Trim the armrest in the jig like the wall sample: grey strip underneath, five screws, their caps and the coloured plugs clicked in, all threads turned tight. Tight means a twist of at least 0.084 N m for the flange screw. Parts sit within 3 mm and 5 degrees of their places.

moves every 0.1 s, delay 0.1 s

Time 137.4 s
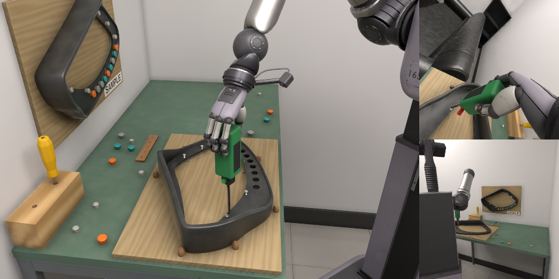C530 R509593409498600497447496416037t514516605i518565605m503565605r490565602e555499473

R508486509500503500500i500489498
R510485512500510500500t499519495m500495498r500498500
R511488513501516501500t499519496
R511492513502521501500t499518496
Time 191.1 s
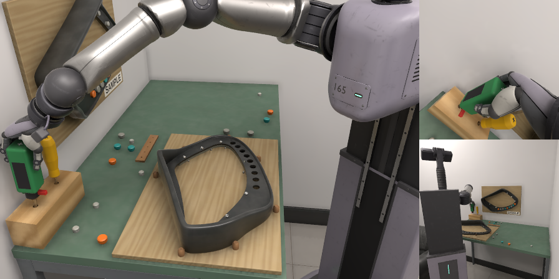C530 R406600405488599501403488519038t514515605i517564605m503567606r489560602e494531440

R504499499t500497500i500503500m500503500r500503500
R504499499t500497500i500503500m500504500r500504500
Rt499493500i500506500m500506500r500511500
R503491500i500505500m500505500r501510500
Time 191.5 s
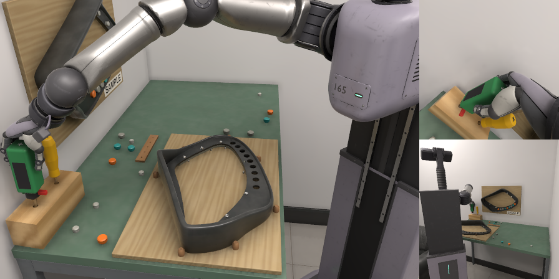C530 R407600405488599501403488519045t514512605i518568606m503570606r489563602e494530440

R503478500t499496500i500504500r501510499
R504463499m500499500r500503500e507477504
R506452499m500497500
R510454498m500495499r500498500
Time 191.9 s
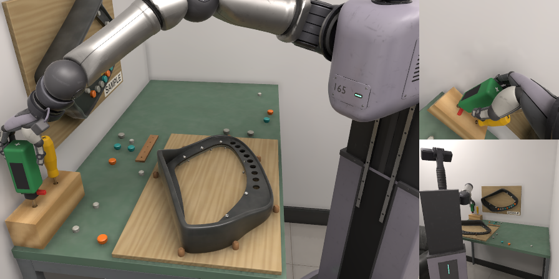C530 R407595405488599501403488519056t513507605i518574606m503576606r490574602e495526441

R516466498i500499500
R517481498i500498500
hold
Ri500498500
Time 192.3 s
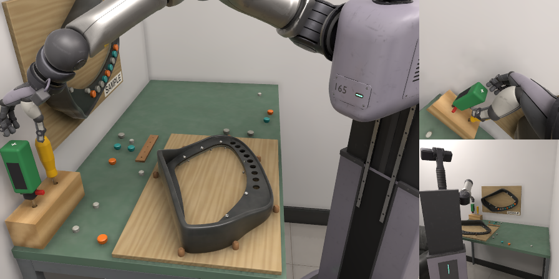C530 R411582405488599501403488519053t513507605i518573606m504571605r490572602e498517443

hold
Rm500501500
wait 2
Rt500498500i500503500m500501500r500499500
Rt500493501i501508501m500505501r500487497
Rt500487500i501511500m501512501r501470484
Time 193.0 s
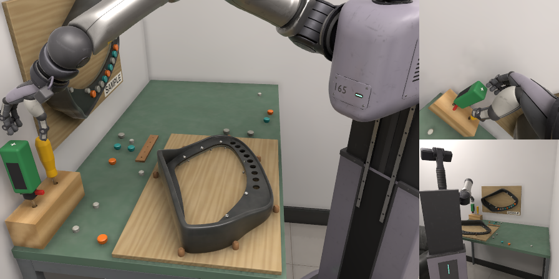C530 R412582405488599501403488519053t513507605i518572606m504572605r490572602e498516443

Rt500485498i502514498m502515500r502464464
Rm502513499r502475460
Rr501489472
hold
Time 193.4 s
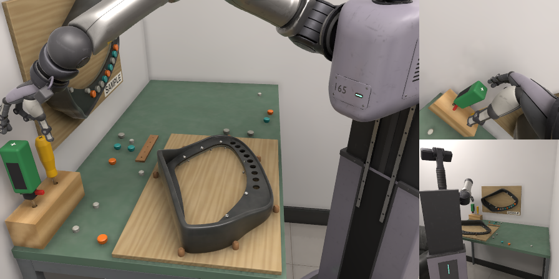C530 R412582405488599501403488519081t513492604i519586605m505586606r491535571e498516443

Ri500501500r500499495
Rr500501496
hold
hold
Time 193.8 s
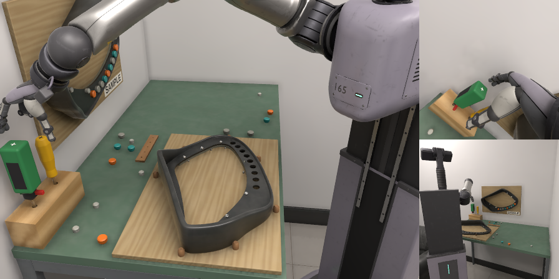C530 R412582405488599501403488519081t513490603i520589604m506589605r491533557e498516443

hold
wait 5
R507502506500499499500t500505501i500496501m500497500
R513506513500499498500t500516501i500485501m500488500
R517510520500498497500t500517501i500485501m500487500
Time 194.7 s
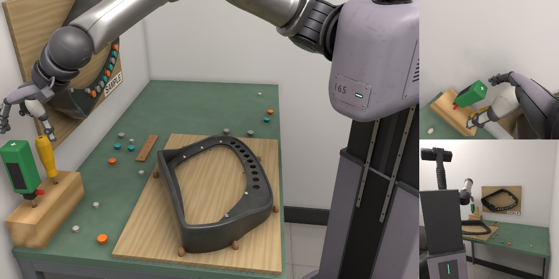C530 R413583405488599501402488518081t513492603i520587605m506588605r491534556e498516443

R519512522499499497500t500514500i500487500m500487500
R518516520499499497500t500513500i500488500m500488500
R517519518500499497500t500516500i500488500m500488500
R515522516500499497500t500515500i500488500m500488500
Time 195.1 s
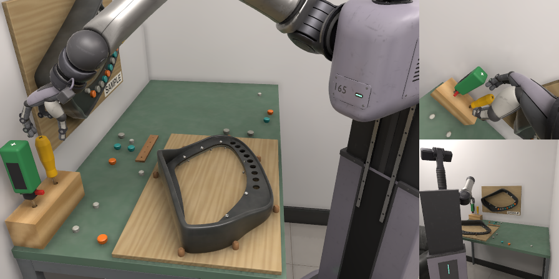C530 R419587412492600500402492517048t513510604i520569605m505572605r491534556e499511449

R514524515500499497500t500506500i500489500m500488500
R513525515500499497500t500503500i500495500m500490500
R513525514500499497500t500502500i500495500m500495500e499502501
R512525513m500496500
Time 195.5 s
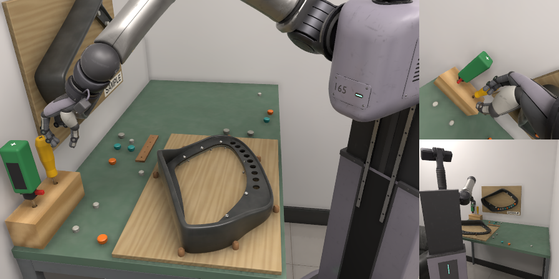C530 R423596418495600500401495516025t513520604i520558605m505558605r491534556e499511452

R511526512500499498500i500497499
R510528511t501512497i499493498m500493498r500500498
R508529509500499498500t500503500i500498500m500499500r500500499
R507530507t501509498i500496500m500496499r500500498
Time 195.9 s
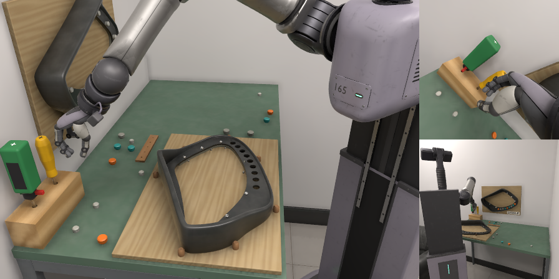C530 R426605422497600500401497515014t513527603i519552604m505553604r491534555e499512451

R506530505t499495501i501504501m500503501r500500501
R505530504
R505530505
R504530504500499499500t500497501
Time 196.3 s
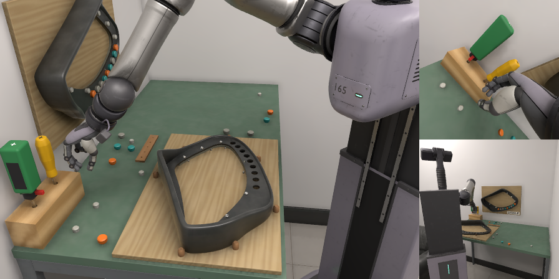C530 R428616424499600500401499514017t513525604i520555605m505555605r491534555e496517449

R504530504
R504529503
R503526502
R503522501
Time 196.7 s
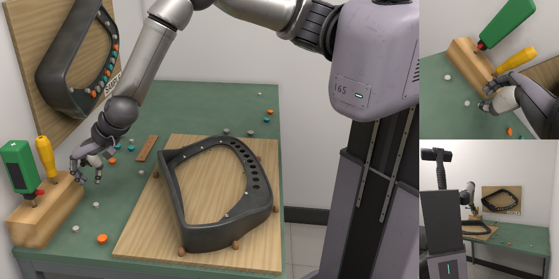C530 R429626425500600500401500514020t513523605i520556605m505555605r491534555e494523447

R502518501
R502516501500500500500
R502516501
R502516500
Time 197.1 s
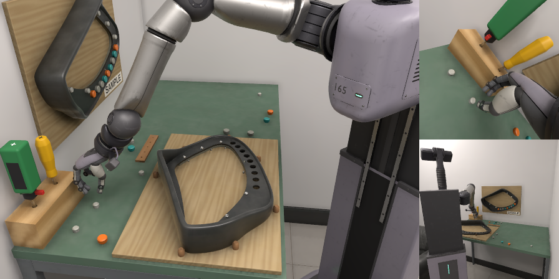C530 R429633426500600500401500514020t513523605i520556605m505555605r491534555e493529446

R501515500
R501510500
hold
hold
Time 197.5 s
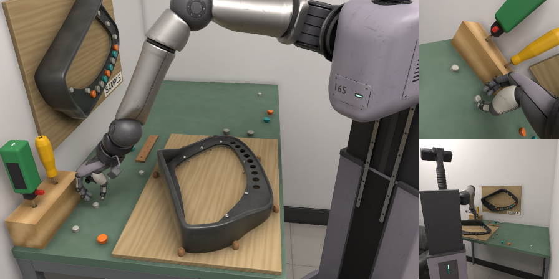C530 R430638426500600500401500514020t513523605i520556605m505555605r491534555e492533445

hold
R501504500
R500510500
R500513500
R500513500
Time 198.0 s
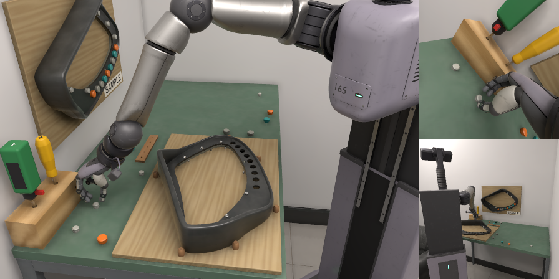C530 R429639426500600500401500514020t513523605i520556605m505555605r491534555e492535445

R501508499
hold
R501500499
R501499500
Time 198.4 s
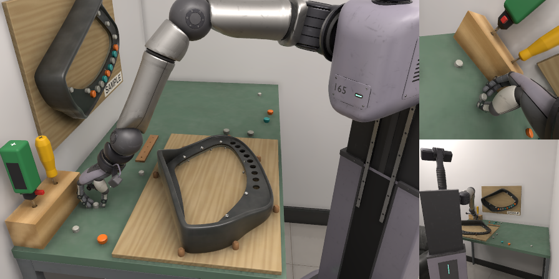C530 R429643426500600500401500514020t513523605i520556605m505555605r491534555e491538444

hold
hold
Rt500506500i500495500m500495500
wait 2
Rt500505500i500495500m500495500
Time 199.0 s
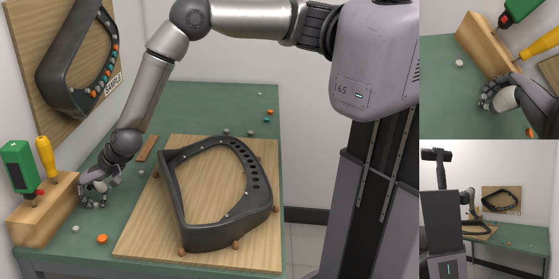C530 R429643426500600500401500514013t513527605i520553605m506552605r491534555e491538445

Rt500500499i500495500m500495500
Rt500501500i499498500m500499500
Rt500506498i499499499m500499499r500500499
Rt501509498r500500497
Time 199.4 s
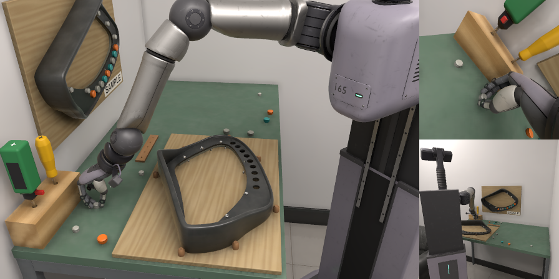C530 R429643426500600500401500514010t512527605i521549606m506549606r491534555e491538445

Rt501510498i500498499m500498499
Rt501507498m499496498
R503495499i499496499r500500498
R508489498r500500498
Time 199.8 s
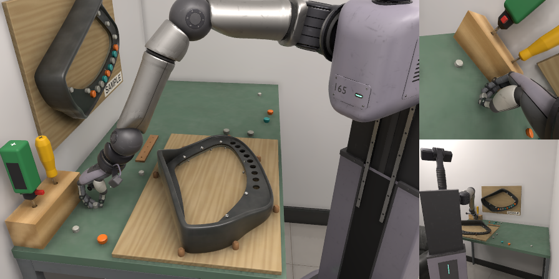C530 R429643426500600500401500514009t513530605i521551605m506551606r491534553e491538445

R519481495
R535476492500499500500
R548473490500498500500m500497499r500501498
R556473488500498500500
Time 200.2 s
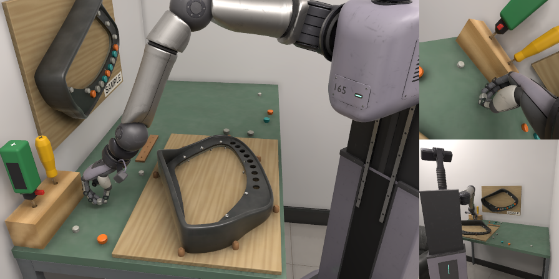C530 R434638425500600500401500514008t513529605i520550605m505550605r491534551e492532446

R559473488500498500500
R560473487500498500500
R560473487500497500500
R560473487
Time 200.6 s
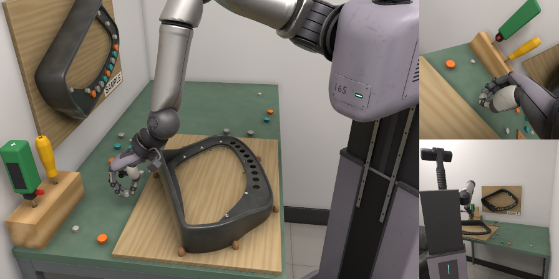C530 R453629421499600500401499511008t513529604i520550605m505550605r491535549e496519448

R560476487500497499500
R559481487
R559491487500498499500
R558503487500498500500t499506498
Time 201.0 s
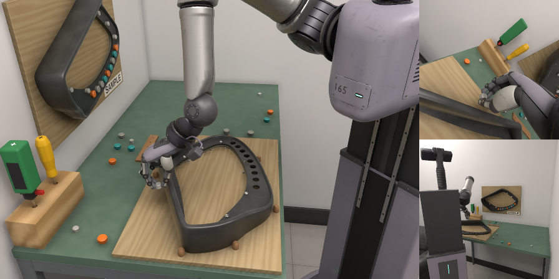C530 R473621417500600500400500508008t513529604i520550605m505550605r491535549e501510447

R559514487500498500500
R559520486500498500500e496524467
R557522487500498500500e497529465
R551522489500498500500
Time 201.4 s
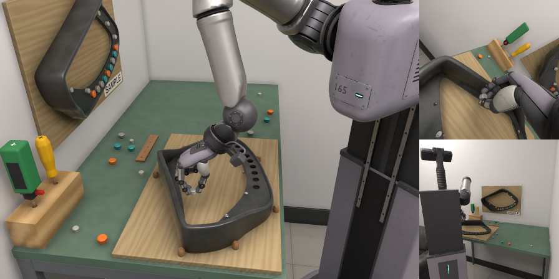C530 R493624413499600500400499506008t512529604i520550605m505550605r491535549e502513438

R541522491500498499500
R528521494
R517517496
hold
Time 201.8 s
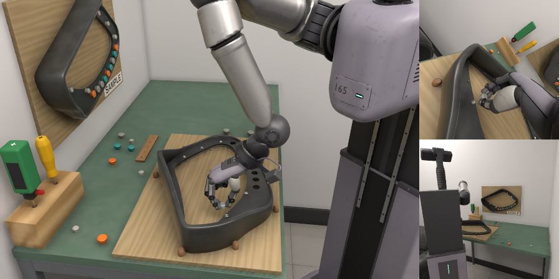C530 R507631410500600500400500504008t511529604i520550605m505550605r491535549e502523428

R503504499
hold
hold
Rt501506499
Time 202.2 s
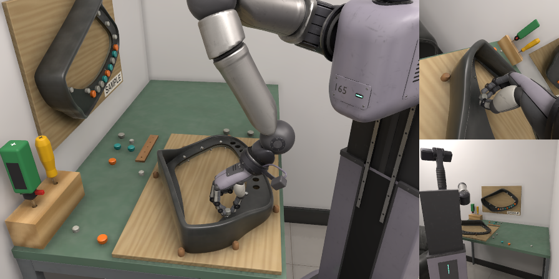C530 R509634409500600500400500504008t511529604i520550605m505550605r491535549e501526426

hold
hold
R500500500
R499500500
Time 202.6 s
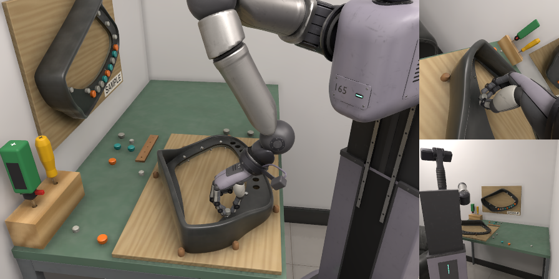C530 R509634409500600500400500504009t512529605i520550605m505550605r491535549e501526426

hold
R500500500
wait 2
R501502500
R501504499
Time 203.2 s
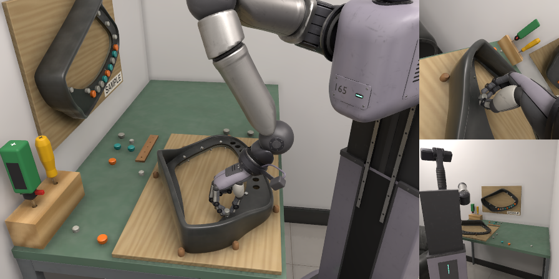C530 R509634409500600500400500504009t512529605i520550605m505550605r491535549e501526426

R501505499
R501505499
hold
R501502500
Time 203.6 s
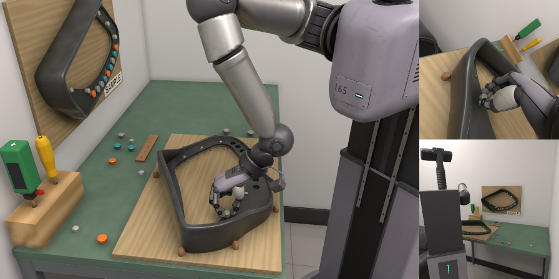C530 R509636409500600500400500503009t512529605i520550605m505550605r491535549e501527425

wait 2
Rt501505498m500498499
R500500500t500502500i500499500m500499500
Rt500499500i500501500m500501500
Rt500498500i500502500m500502500
Rt500497500i500504500m500504500
Rt500496500i500505500m500505500
